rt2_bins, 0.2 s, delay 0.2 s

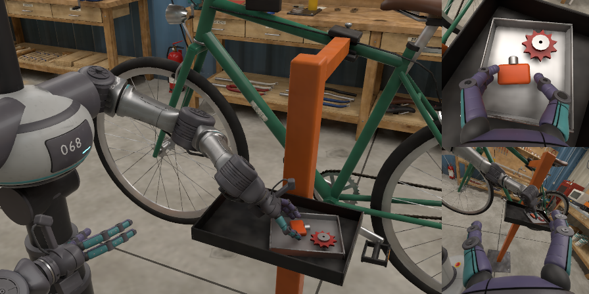R 313 -152 163, 10 99 -7, 90 -6 42, 83, tips 0 -50 96, 8 49 97, -8 49 97. L 512 163 19, 61 34 -71, 39 -92 -10, 47, tips 0 30 96, 8 -25 96, -8 -33 98. Camera 685 -530 560, -39 80 -46, 90 43 -1

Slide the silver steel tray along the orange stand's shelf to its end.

0 128 128 128 128 128 128 0 128 128 128 128 128 128 128 128 128 121 119 136 118 141 118 92 128 128 128 128 128 128 128 129 128
